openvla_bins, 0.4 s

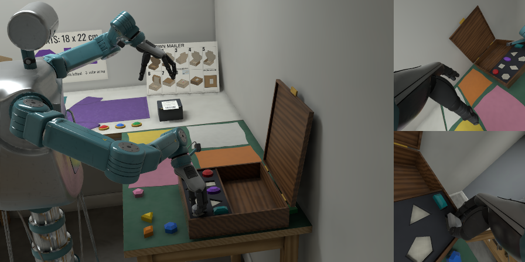R 1 237 1455, 5 91 41, 49 33 -81, 24, tips 14 26 124, 22 64 125, 3 64 125. L -145 -198 1692, 5 91 41, -100 4 2, 96, tips 15 12 123, 21 -106 124, 4 -106 125. Base. Camera 899, -5 -91 -41

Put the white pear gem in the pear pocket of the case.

129 130 129 128 128 128 24 128 128 128 128 128 128 128 128 128 128 128 128 128 128 128 255 128 128 128 128 128 128 128 128 128 128 128 128
